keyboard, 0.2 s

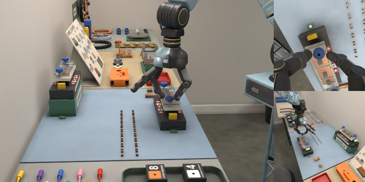R 118 436 1139, -1 100 0, -94 -1 33, 32, tips 0 -29 176, 30 124 157, 0 26 178, -30 123 159. Camera 558, 0 35 94, 100 0 0

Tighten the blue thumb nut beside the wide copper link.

> a1 q17
